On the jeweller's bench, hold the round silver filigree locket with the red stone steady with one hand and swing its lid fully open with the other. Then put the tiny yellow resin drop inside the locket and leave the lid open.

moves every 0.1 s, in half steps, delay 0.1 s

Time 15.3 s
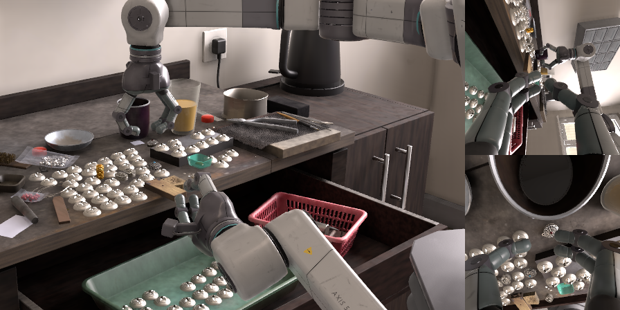C521 R459626607500600500585500552030t500476630i512523631m488523631e554562599 L485622524462500592516402507005t500512646i512490647m488490647e570635398

R508506506
R511512507
R511516509
R511518507
R508514504
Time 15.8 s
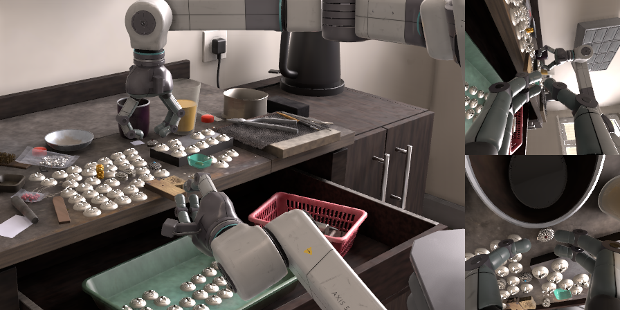C521 R461629609500600500585500552030t500476630i512523631m488523631e555562600 L485622524462500592516402507004t500511646i512491647m488491647e570635398

R504510501
R501506497
R501502497
hold
hold
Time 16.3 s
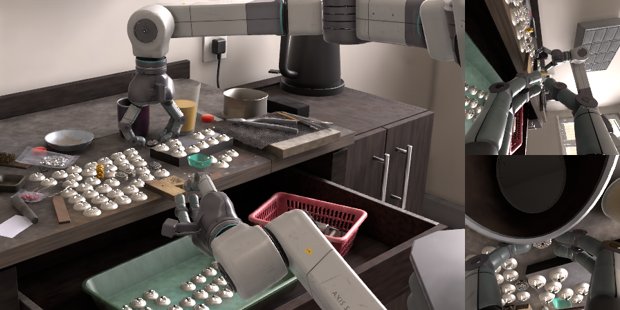C521 R462632609500600500585500552030t500476630i512523631m488523631e556563600 L485622524462500592516402507004t500511646i512491647m488491647e570635398

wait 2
R501498497
R501502497
R501504497
R503504497
R503502497
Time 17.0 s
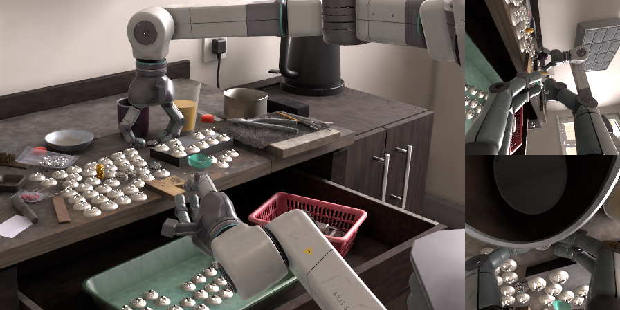C521 R462633609500600500585500552030t500476630i512523631m488523631e555564600 L485622524462500592516402507004t500511646i512491647m488491647e570635398

R501496497
hold
hold
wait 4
Rt500504500i500495500m500495500
hold
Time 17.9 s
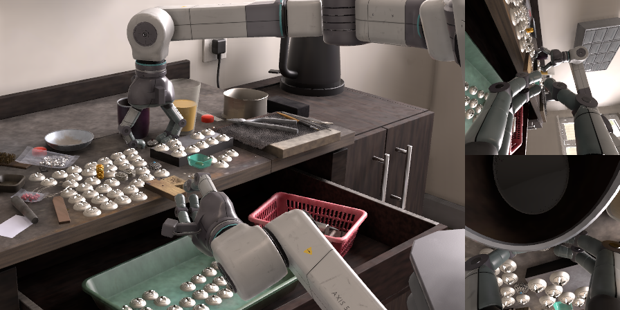C521 R462634609500600500585500552030t500476629i512523631m488523631e555564600 L485622524462500592516402507004t500511646i512491647m488491647e570635398

Ri500495500m500495500
Rt500503500i500495500m500495500
Rt500503500i500495500m500495500
R504498499t500503500i500495500m500495500
R504500499t500504500i500495500m500495500
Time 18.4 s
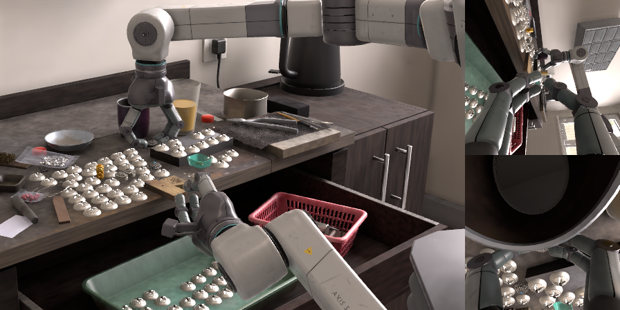C521 R462634609500600500585500552017t500481630i512515631m488515631e555564600 L485622524462500592516402507004t500511646i512491647m488491647e570635398

Rt500500499i500500499m500500499
Rt500502498i500499499m500499499
hold
R501500497t500503499i500497500m500497500
hold
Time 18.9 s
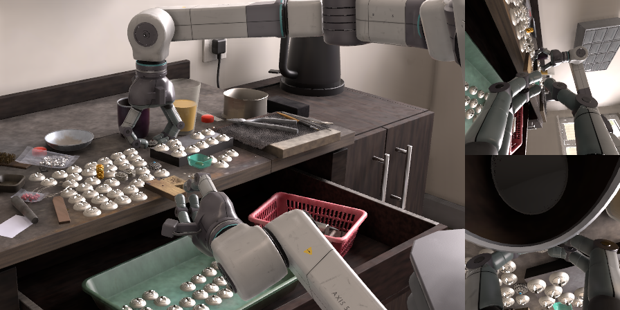C521 R462634609500600500585500552015t500482629i512514630m488514630e555564600 L485622524462500592516402507004t500511646i512491647m488491647e570635398

R501498497
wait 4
R501494497
R501488497
R501474497
R503460497500498500500
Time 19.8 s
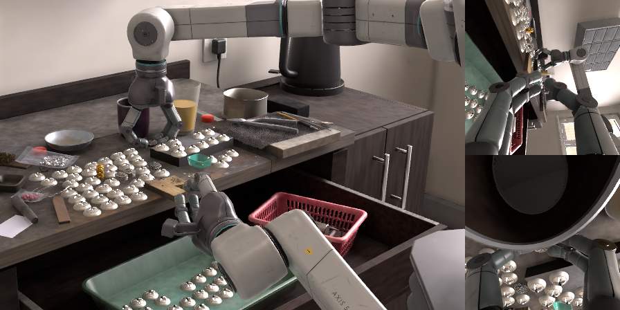C521 R462633609500600500585500552015t500482629i512513631m488514631e555564600 L485622524462500592516402507004t500511646i512491647m488491647e570635398

R504450488500496500500
R509452476500492500500
R515462451500482500500
R522476427500474500500
R525488407500466500500
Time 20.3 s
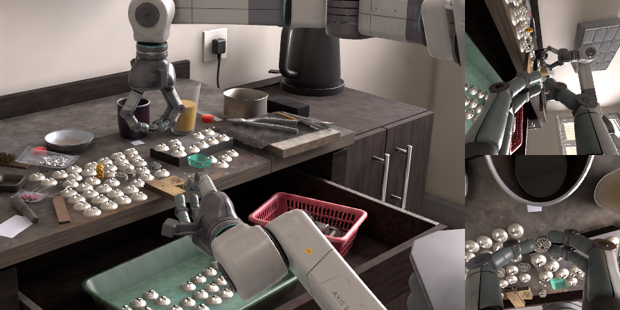C521 R463623604500600500581500558015t500482629i512513631m488514631e558561601 L485622524462500592516402507004t500511646i512491647m488491647e570635398

R528494395499462498500
R526498392499462498500t500503499i500497498m500497498
R528498389500460500500
R528498391500460500500
R530498390500460500500
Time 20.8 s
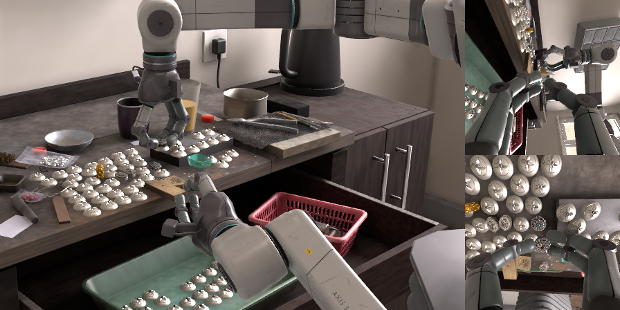C521 R469623578500600501558500581014t500482629i512513631m488513631e560561603 L485622524462500592516402507004t500511646i512491647m488491647e570635398

R529500393497462499500
R528500395497462499500e475504488
R524504409499468498500e475502488
R520510428500474500500 L501498502
R513520458500484500500 L493502517
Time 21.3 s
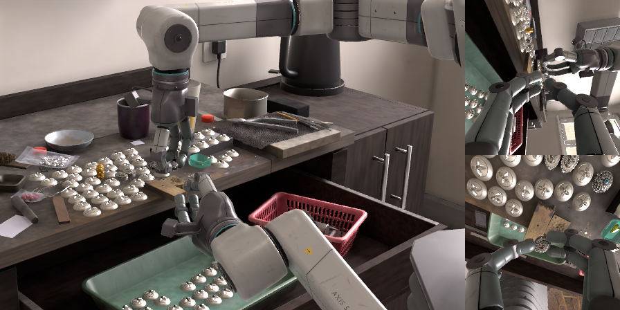C521 R476623552500600500529500596014t500482629i512513630m488513631e556562601 L485622524462500592516402507004t500511646i512491647m488491647e570635398

R507524478 L484508533
R502524493498498501500 L477510544
R501518497 L478510541
R502508499 L488504527
hold
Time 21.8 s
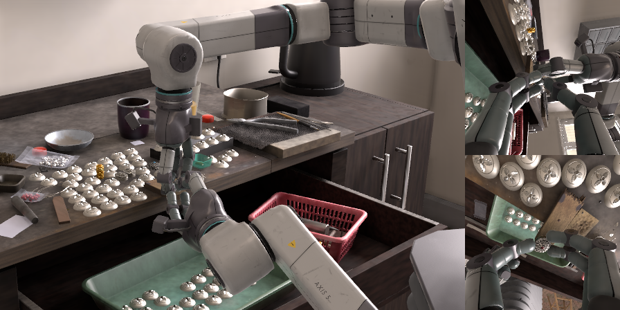C521 R477629546500600500521500598014t500482629i512513630m488513631e555564600 L481624531462500592516402506004t500511646i512491647m488491647e565633405

hold
Li500499501
hold
L503492497
R502498495502500499500 L508490491
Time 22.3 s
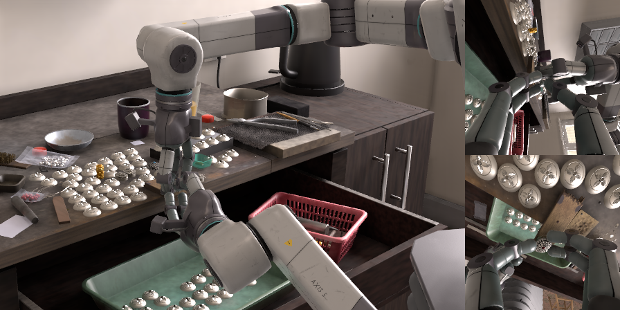C521 R477630547500600499522501598014t500483629i512514631m488514631e555564600 L480625533462500592516402507003t500511646i512491646m488491647e565633406

R501498497502508499500 L511492483
R498500501502516499500 L511494482
R499498503500514500500 L507496485
R500498500
hold
